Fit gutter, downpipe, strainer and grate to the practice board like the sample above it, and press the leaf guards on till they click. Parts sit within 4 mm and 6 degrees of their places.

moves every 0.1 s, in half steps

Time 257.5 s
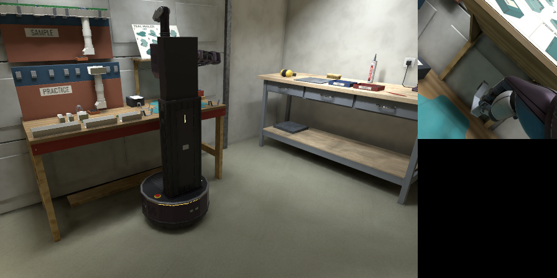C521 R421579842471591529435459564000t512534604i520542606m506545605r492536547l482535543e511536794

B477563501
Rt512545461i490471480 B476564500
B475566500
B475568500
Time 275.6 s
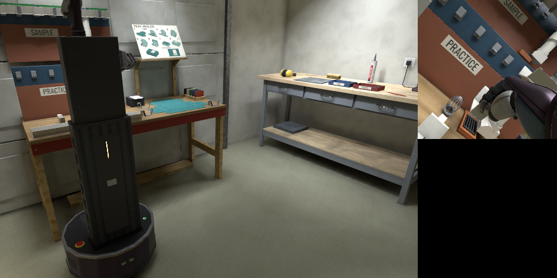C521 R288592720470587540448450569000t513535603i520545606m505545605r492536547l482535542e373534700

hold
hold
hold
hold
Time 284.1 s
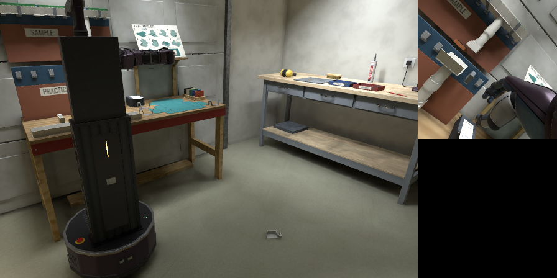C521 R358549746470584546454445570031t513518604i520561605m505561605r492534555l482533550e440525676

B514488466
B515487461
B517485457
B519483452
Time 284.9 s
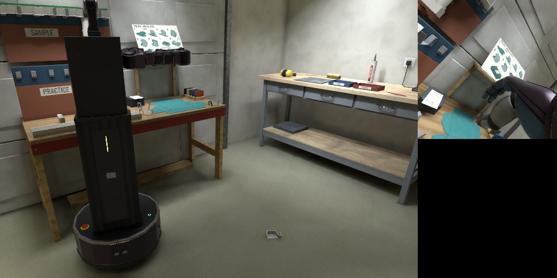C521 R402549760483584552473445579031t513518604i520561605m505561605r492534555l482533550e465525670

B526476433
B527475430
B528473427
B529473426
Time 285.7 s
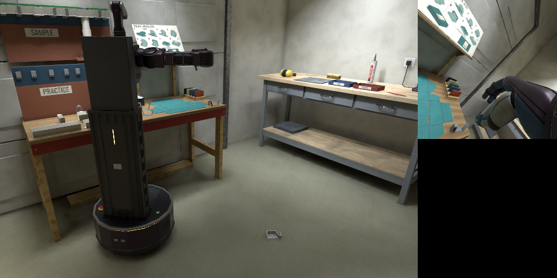C521 R486549753509584554512445583031t513518604i520561605m505561605r492534555l482533550e500525646

B532469416
B533468415
B533468414
B533469414
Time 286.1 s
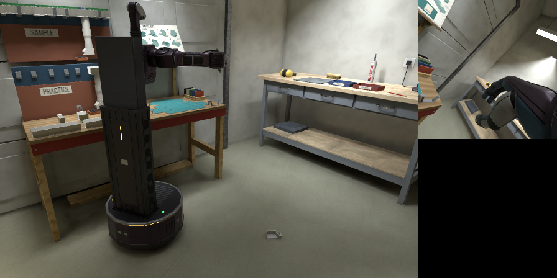C521 R528549733522584550533445577031t513518604i520561605m505561605r492534555l482533550e514525626

B533468413
B532468414
B533468414
B533469415
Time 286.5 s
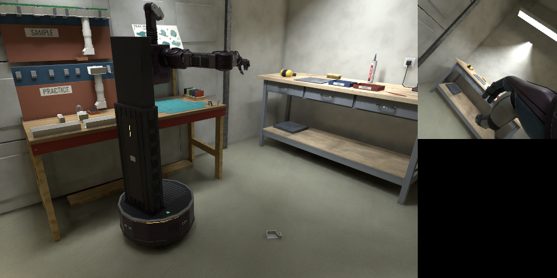C521 R564549702534584543552445565031t513518604i520561605m505561605r492534555l482533550e522525603

B532470416
B531469416
B531470418
B530471421
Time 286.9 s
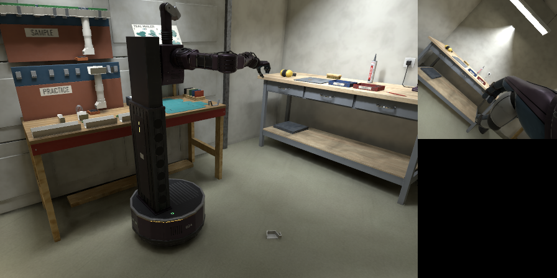C521 R590549665544584533567445550031t513518604i520561605m505561605r492534555l482533550e524525579

B530472423
B529473426
B527475429
B527475431
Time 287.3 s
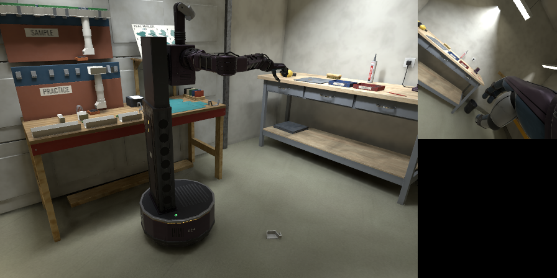C521 R604549627550584522577445534031t513518604i520561605m505561605r492534555l482533550e520525558

B526476434
B524477437
B522479442
B521481446
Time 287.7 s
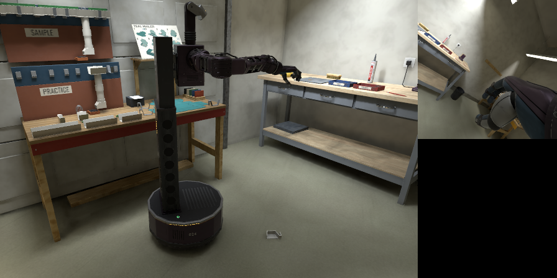C521 R609549593553584512582445518031t513518604i520561605m505561605r492534555l482533550e514525541

B520482449
B519483452
B517485458
B515487463
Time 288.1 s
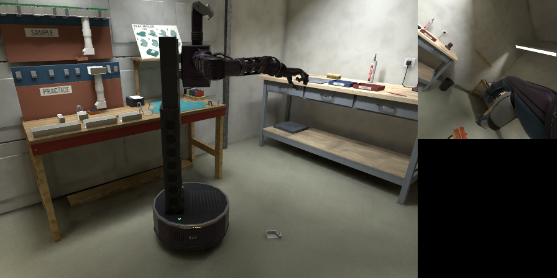C521 R609549567555584504583445506031t513518604i520561605m505561605r492534555l482533550e507525530

B513489467
B512490471
B510492475
B508493480
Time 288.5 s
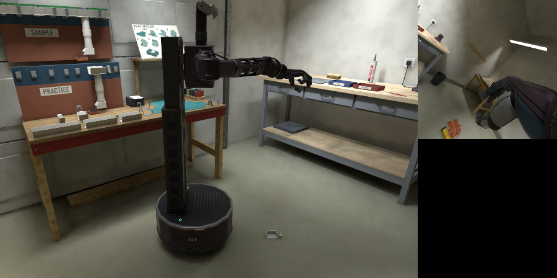C521 R607549551555584499584445499031t513518604i520561605m505561605r492534555l482533550e502525523

B506495486
B504497491
hold
hold
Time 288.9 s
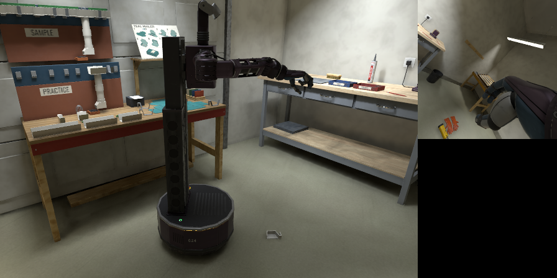C521 R606549545555584497584445496031t513518604i520561605m505561605r492534555l482533550e500525521

hold
hold
hold
hold
R500504503
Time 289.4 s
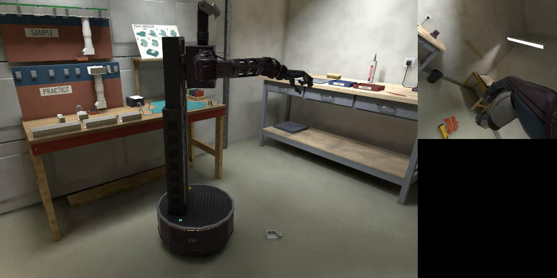C521 R606549546555584497584445496031t513518604i520561605m505561605r492534555l482533550e500525521

R500514503e500514500
R500522503e500526500
R500530503e497534500
R500534503e497538500
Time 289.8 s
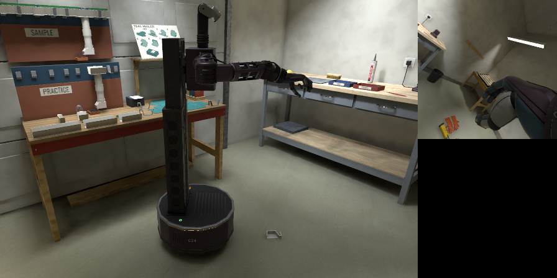C521 R606553546555584497584445496031t513518604i520561605m505561605r492534555l482533550e500530521

R500542503e497542500
R500550503e497544500
R500552503e499544499
R500548503e497544500
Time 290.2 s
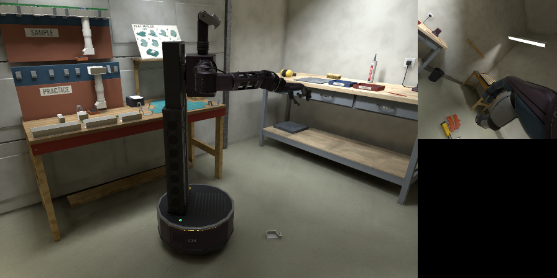C521 R606563546555584497584445496031t513518604i520561605m505561605r492534555l482533550e500539521

R499542501e497544500
R499542501e497544500
R500542503e500544500
R500542503e500544500
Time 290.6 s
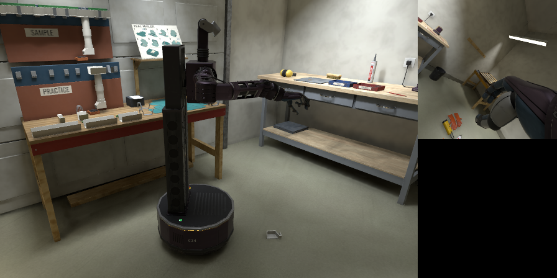C521 R606573546555584497584445496031t513518604i520561605m505561605r492534555l482533550e500548521

R500542503e500544500
R499540501e497544500
R499542501e499544499
R501542501e500542500
